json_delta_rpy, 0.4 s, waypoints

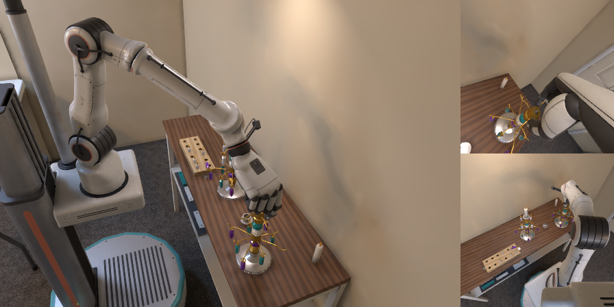R 501 -393 254, -1 0 -100, 40 -92 0, 23, tips 21 36 176, 22 98 178, 9 62 94, -14 58 84, -31 58 76. Base. Camera 170 -952 945, 30 74 -60, 93 -36 3

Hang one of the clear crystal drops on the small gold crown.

{"arm": {"position": {"x": -0.1, "y": 0.0, "z": 3.8}, "grip": 0.18, "thumb": {"thumb_x": 0.1, "thumb_y": -1.0, "thumb_z": 0.0}, "index": {"index_x": -1.0, "index_y": 0.0, "index_z": 0.0}, "middle": {"middle_x": 0.0, "middle_y": -0.2, "middle_z": 7.6}, "ring": {"ring_x": 0.0, "ring_y": -0.6, "ring_z": 8.5}, "little": {"little_x": 0.7, "little_y": -0.8, "little_z": 6.0}}, "base": {"forward": -0.1, "left": 0.0, "turn_left": 0.0}}
